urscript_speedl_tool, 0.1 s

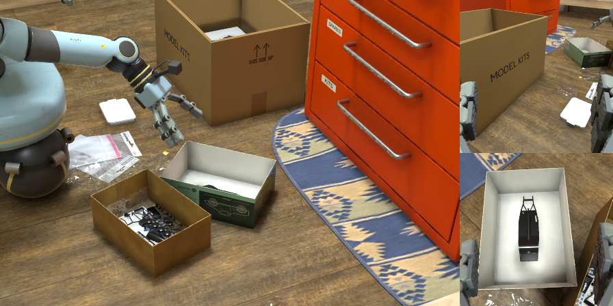R -74 951 1473, 67 70 -25, -35 0 -94, 104. L -396 880 2090, 82 7 -56, -56 0 -83, 104. Camera 1145, 1 57 82, 100 -2 0

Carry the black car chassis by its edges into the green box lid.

halt
